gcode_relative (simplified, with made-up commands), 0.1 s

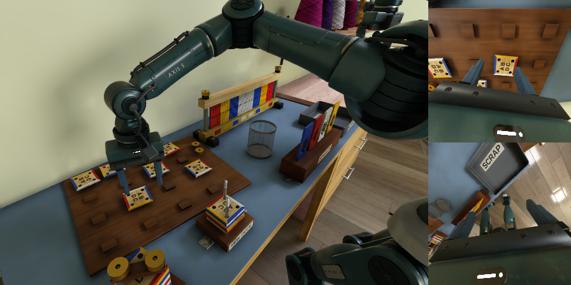R 400 -116 301, 0 0 -100, 0 -100 0, 110. L 226 648 73, -1 0 -100, -13 99 0, 65. Base. Camera -196 607 439, 81 -25 -53, -29 -96 2

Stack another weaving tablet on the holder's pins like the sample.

T2 G91 G1 X3.2 Y5.3 Z-3.6 A-0.1 B-0.2 C1.8 S65.0
